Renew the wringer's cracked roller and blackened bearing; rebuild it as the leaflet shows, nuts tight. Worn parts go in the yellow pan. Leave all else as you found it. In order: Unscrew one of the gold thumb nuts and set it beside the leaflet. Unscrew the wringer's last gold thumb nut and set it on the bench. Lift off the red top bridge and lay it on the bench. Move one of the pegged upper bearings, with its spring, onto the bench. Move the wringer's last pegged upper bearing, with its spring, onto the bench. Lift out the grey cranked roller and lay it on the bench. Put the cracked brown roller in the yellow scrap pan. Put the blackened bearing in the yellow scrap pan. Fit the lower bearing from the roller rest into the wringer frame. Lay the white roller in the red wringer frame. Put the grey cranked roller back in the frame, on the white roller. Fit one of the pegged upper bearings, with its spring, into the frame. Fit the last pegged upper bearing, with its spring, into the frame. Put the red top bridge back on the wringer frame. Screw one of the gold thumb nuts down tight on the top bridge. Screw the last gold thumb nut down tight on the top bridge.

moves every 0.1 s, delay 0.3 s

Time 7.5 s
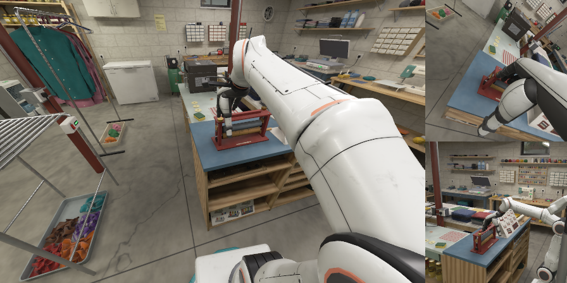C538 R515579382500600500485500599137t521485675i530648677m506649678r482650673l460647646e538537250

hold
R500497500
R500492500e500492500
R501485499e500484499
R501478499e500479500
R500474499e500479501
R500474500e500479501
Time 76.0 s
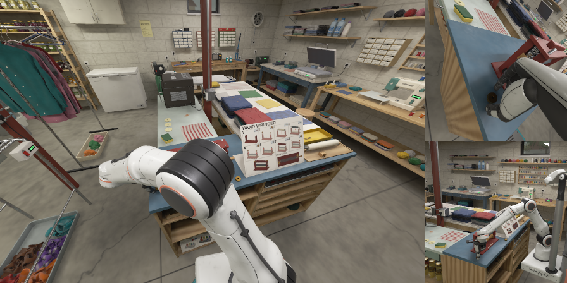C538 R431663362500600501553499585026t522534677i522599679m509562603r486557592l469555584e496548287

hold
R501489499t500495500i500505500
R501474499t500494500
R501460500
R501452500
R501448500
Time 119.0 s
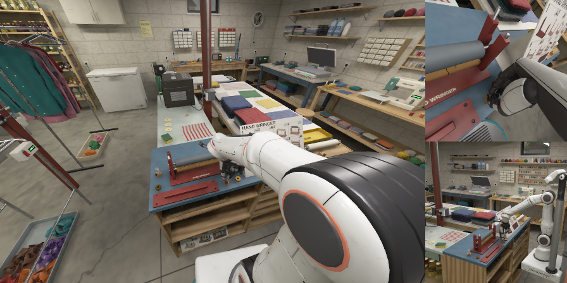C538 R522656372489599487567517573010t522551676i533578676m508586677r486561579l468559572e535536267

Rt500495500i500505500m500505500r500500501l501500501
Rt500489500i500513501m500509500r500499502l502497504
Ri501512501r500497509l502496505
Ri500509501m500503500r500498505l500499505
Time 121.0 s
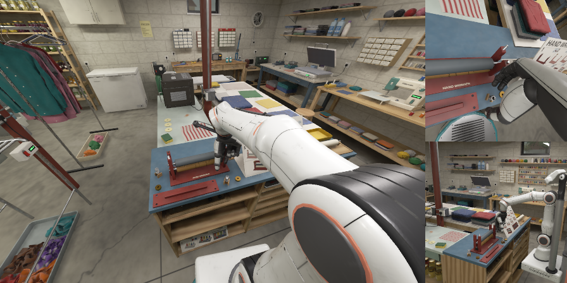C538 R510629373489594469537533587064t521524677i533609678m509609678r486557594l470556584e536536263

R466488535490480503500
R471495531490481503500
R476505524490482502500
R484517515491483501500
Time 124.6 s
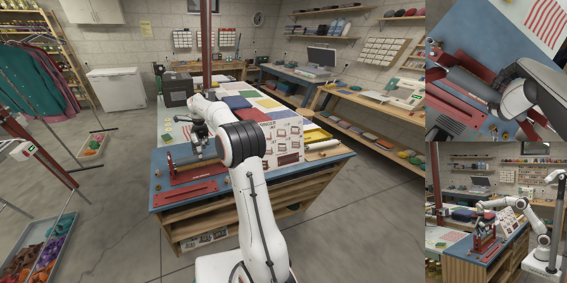C538 R484641395519577439478564574038t521538676i533596678m508596678r486557585l470558577e518554315

R501471499
R501454499r500502498l500501499
R500445500
R501445501502501500500
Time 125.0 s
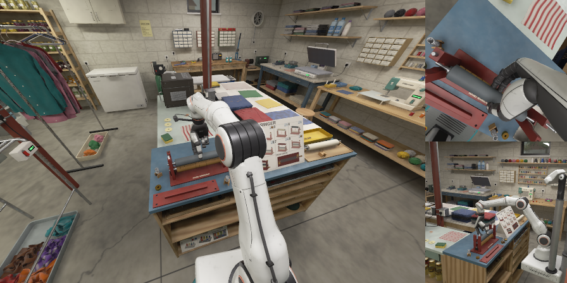C538 R484639395519577439478564573038t521538676i533597678m508597678r486558581l469559573e518554315

R501449502504502501500
R500463510508504502500
R498482522512507503500
R497496536516509503500
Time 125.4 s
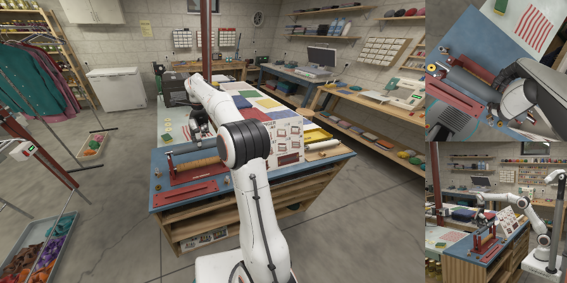C538 R484617395518579441479561576038t521538676i533597678m508597678r486560580l469560573e519552312

R496502547520511503500
R495507552523512503500
R495512552525513503500
R498519544524513502500
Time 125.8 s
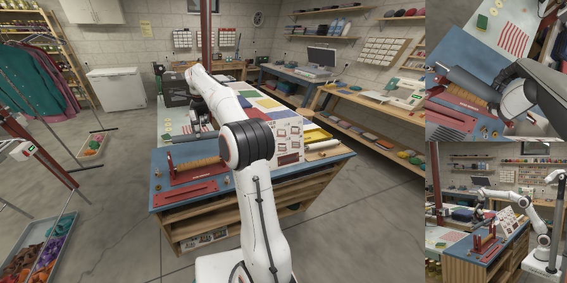C538 R482612409509590457486544589038t521538676i533597678m508597678r486560580l469560573e520550310

R501526533523512501500
R502530524522510501500
R503528516519508500500
R503525510515507499500
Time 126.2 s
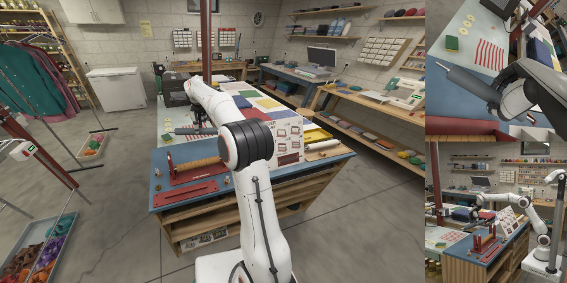C538 R481621431501599487503513599038t521538676i533596678m508597678r486560580l469560573e519550310

R503524507513506499500
R504525506513506499500
R503526504512506498500
R500526501511505498500
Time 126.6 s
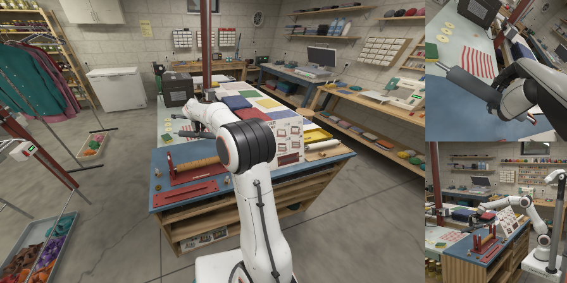C538 R482635440502599512516488598038t521538676i533596678m508596678r486560580l469560573e519549307

R499517499509504498500
R500504499
R500496499501500500500
hold
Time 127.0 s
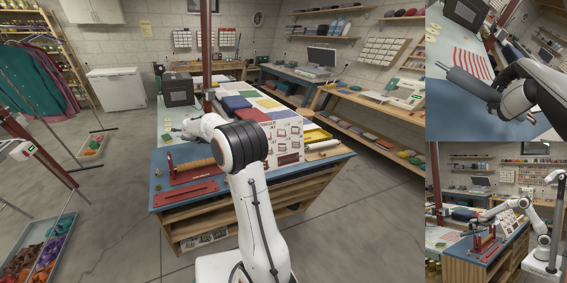C538 R483647443506596528523472593038t521538676i533596678m508596678r486560580l469560573e516550308

R502498499
R502507498500499500500
R502519497500498501500
R501523497
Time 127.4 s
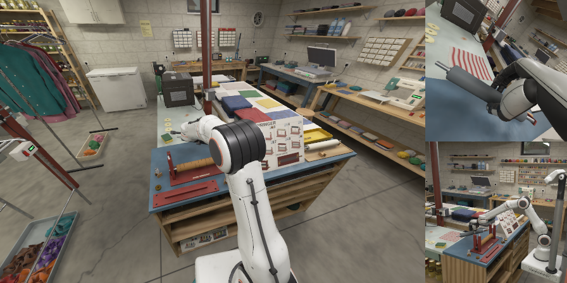C538 R482648443507595530524470592038t521537676i533596678m508596678r486560580l469560573e515551308

R501517498
R501507499500500500500
R501503499t503534489i498482494m500484494r500501499
R501500499t501515497i499493498m500493498
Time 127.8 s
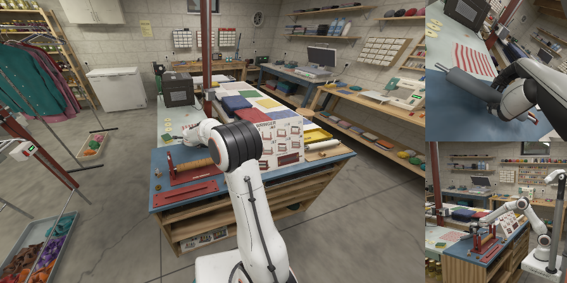C538 R483657443505595530522470593038t521537676i533596678m508596678r486560580l469560573e514552311

Rt501500500i500501500m500500501r500499500
Rt500500499i500502501m500502501r500499500
Rt500500499i500503500m500503500
Ri500503500m500503500
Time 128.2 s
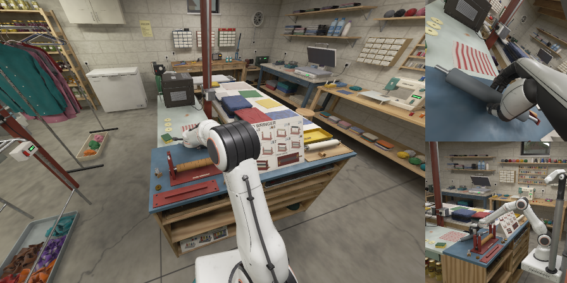C538 R483658443506595530522470593039t521535677i533595678m509595677r486561579l469560573e513553312

Rt501500500i500505500m500505500r500500501l500500501
Rt501496499i500509500m500509500r500500505l500500504
Ri500507500m500507500r500499505l501497507
Rm500503500r500498509l502495506
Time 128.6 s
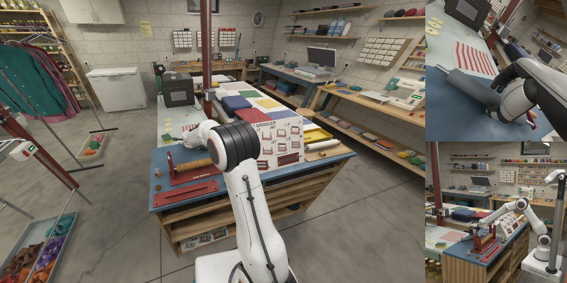C538 R482658443506595529522470593048t520529677i533599678m509599678r486560580l469560573e514553312

Rt501500500l501497505
Rt500501501i501500500r500499506l501498504
Rl500500503
Rr499500503l500500502
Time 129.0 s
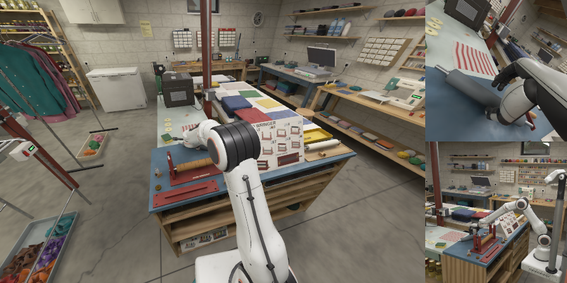C538 R483658443505595529522470593060t521526676i533606678m509606678r486558588l470556580e514553312

hold
Rr500500501
Rl501500501
hold
R501498498
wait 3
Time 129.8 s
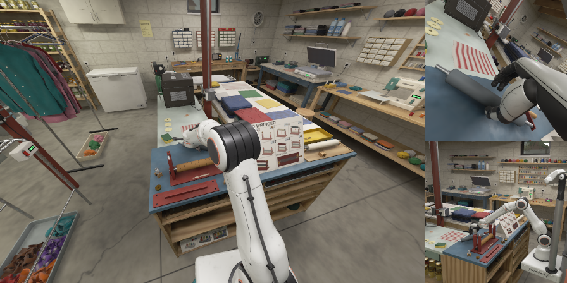C538 R483658443506595529522470593059t521527677i534606678m509606678r486557594l470555585e514553312

R501483499
R502466499
R502458496497496501500
R502463490493492501500t500498500i500502500m500503501
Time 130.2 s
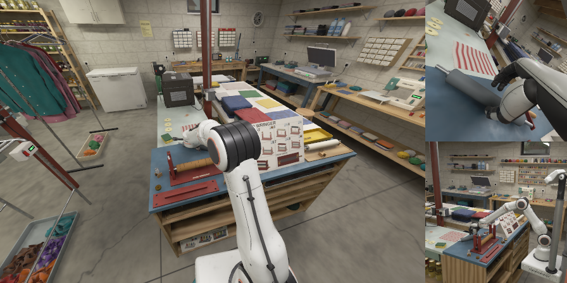C538 R483658443506595529522470593059t521527677i534606678m509606678r486557594l470555585e514553312

R502474477491489501500t500497500i500503500
R501488463489487500500m500503500
R501495455487486500500
R502496451486486500500
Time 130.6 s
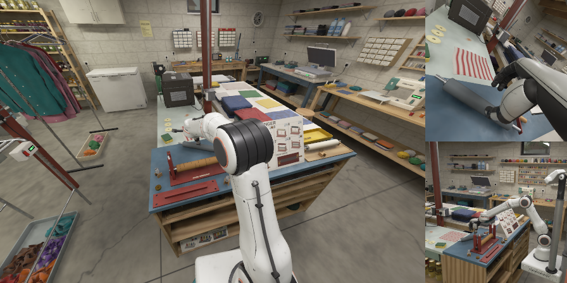C538 R483643440503597525517475595059t521526677i534607678m509607678r486557594l470555585e518548305

R502497449486485500500
R501498445484484499500
R500498446484484498500
R500498453486486498500
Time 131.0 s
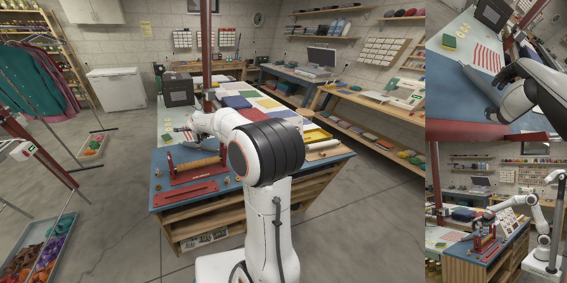C538 R483640421501600508497492600065t521524677i534609678m509610678r486557594l470555585e524542294

R500498466489490498500
R500499483494495499500
R501500495
R501501499498500501500
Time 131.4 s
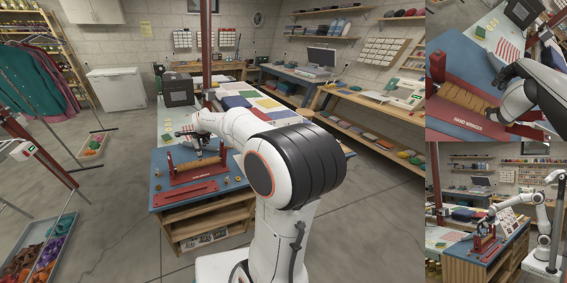C538 R483640398504599489474512596065t521524677i534609678m509610678r486557594l470555585e528538284

R501500499
hold
hold
R501515500
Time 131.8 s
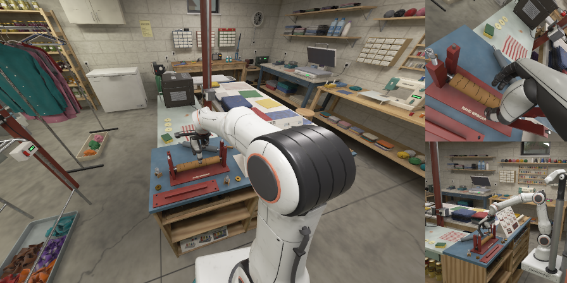C538 R483639393505599484470517594065t521524677i534609678m509610678r486557594l470555585e529538283

R500529500500500499500
R500530500
R500521500
R501511499
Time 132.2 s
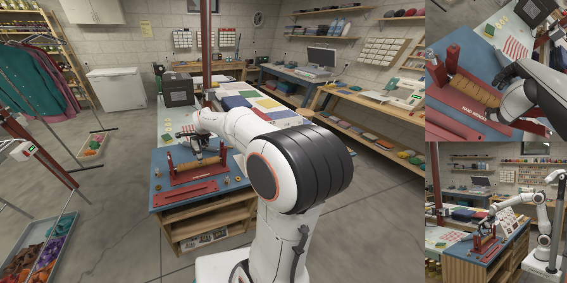C538 R482642394505599484470517594065t521524677i534609678m509610678r486557594l470555585e528538284

hold
R501499499
Rt500504500i500496500m500497500
Rt500506500i500494500m500495500
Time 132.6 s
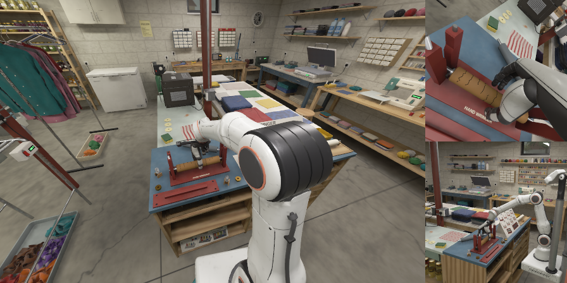C538 R482652394506598483470518594065t521524677i534609678m509610678r486557594l470555585e527539288

Rt500506500i500494500m500495500
Rt500505500i500494500m500495500
Rt500505500i500494500m500495500
Rt500505500i500494500m500495500
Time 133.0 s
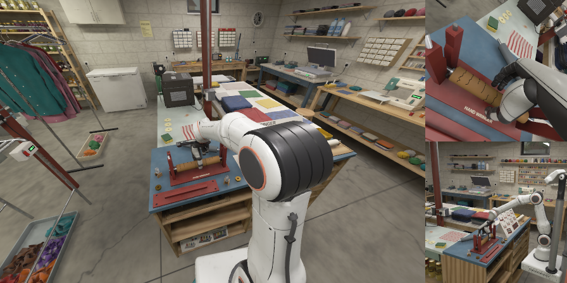C538 R482652394506598483470518594058t521527677i534605678m509607678r486557594l470555585e527539288

Rt500505500i500494500m500495500
Rt500505500i500497500m500495500
Rt500500499i499499500m500495500
Rt500508498i499494499m500497499
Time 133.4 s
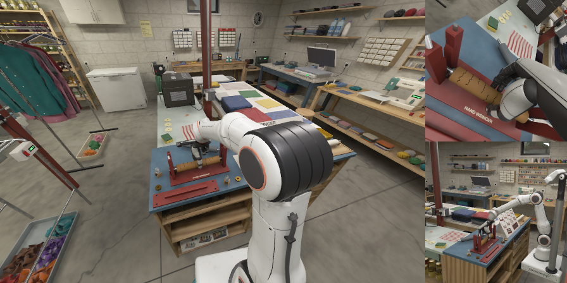C538 R482652394506598483470518594044t521534677i534598678m509600678r486557594l470555585e527539288

Rt502524494i498487496m500491496r500500497l500501497
Rt503538488i498480494m500484493r500500496l501500496
Rt504542486i497478493m499482493r500500496l501501496
Rr500500496l501501496
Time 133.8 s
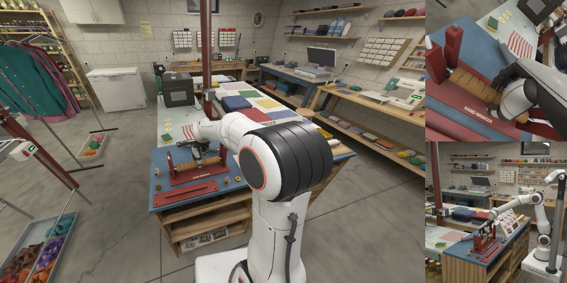C538 R482652394506598484470518594041t521534677i534596679m509596678r486557594l470555585e527539288

Rr500500496l501501496
Rr500501496
Rr500501496l500501497
R501496499
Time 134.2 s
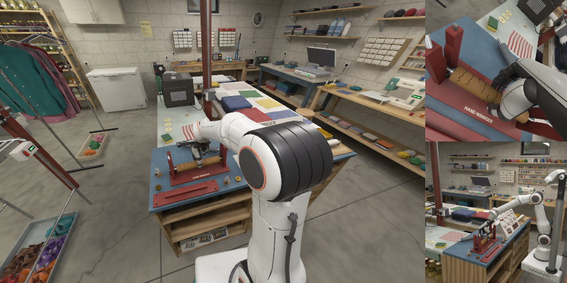C538 R482652394506598483470518594038t521537676i533595678m508596677r486557589l470556580e527539288

R501483499r499501496l500501497
R500466500
R500450500r499501497l500501498
R501444500
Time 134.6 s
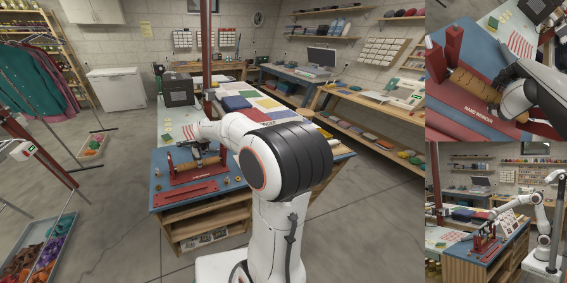C538 R482652394506598483470518594038t521537677i533595678m508596677r486558584l470557576e527539287

R500443500r500502499l500501499
R500444500
R500445500
R501444500r499502499
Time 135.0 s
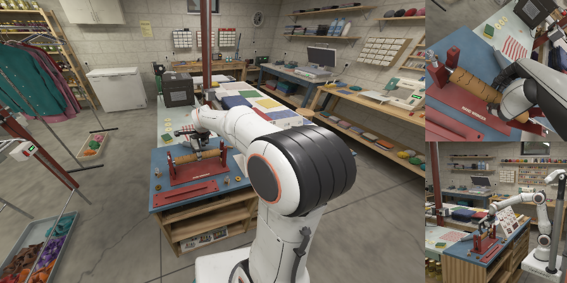C538 R482635393506599484470517594038t521537677i533596678m508596678r486559580l469559573e529538281

R501443500
R501444500
R501449500
R500459499
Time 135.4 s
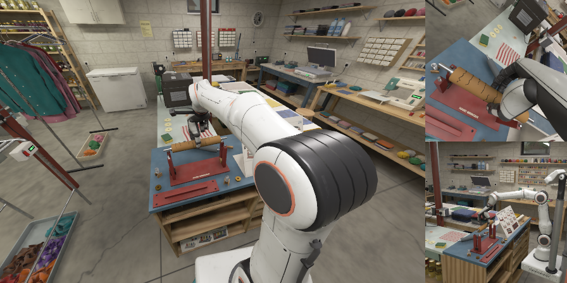C538 R482612393506599484471517594038t521537677i533596678m508596678r486561580l469559572e531537278

R501475499
hold
hold
hold
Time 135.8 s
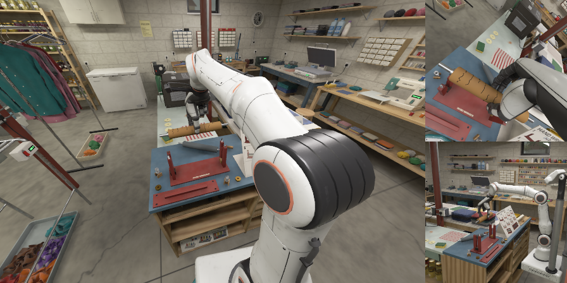C538 R482593394506599484471517594038t521537677i533596678m508596678r485561579l469559572e530537279

hold
B502493500
B505482500
B508469500
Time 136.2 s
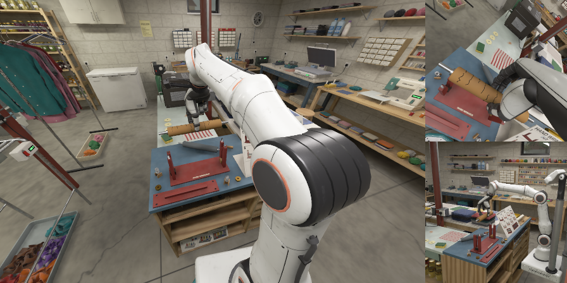C538 R482590393506598483471518594038t521537677i533596678m508596678r485561579l469559572e530537279

B511458500
B513450500
B514444499
B515440499
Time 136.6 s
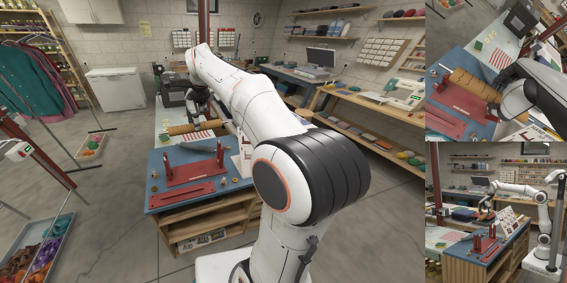C538 R483590394506598484471518594038t521537677i533596678m508596678r485561579l469559572e531537280

B516441500
B515443500
B513449500
B511456500
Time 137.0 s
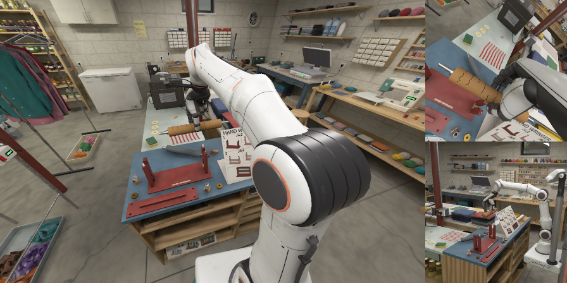C538 R483590394506598484471518594038t521537677i533596678m508596678r485561579l469559572e530537280

B509467500
B506480500
B502492500
hold
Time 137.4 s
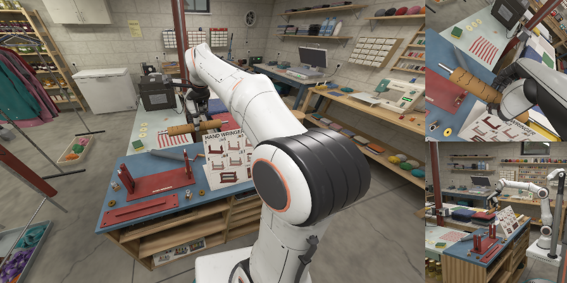C538 R482590393506598483470518594038t521537677i533596678m508596678r485561579l469559572e529537279

hold
hold
hold
R501497499
